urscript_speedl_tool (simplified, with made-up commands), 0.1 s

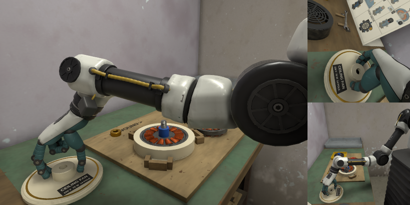R -211 267 389, 0 100 0, -99 0 -15, 55, tips 15 12 124, 24 82 126, 6 82 126, -10 40 66, -21 39 60. Base. Camera 295, -1 29 96, 100 3 0

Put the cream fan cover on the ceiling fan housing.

speedl(in_tool([0.000, 0.000, 0.000, 0.00, 0.00, 0.00]), a=5)
rq_move(133)
set_thumb([0.000, 0.000, 0.000])
set_index([0.000, 0.000, 0.000])
set_middle([0.000, 0.000, 0.000])
set_ring([0.000, 0.000, 0.000])
set_little([0.000, 0.000, 0.000])
set_base([0.000, 0.000, 0.00])
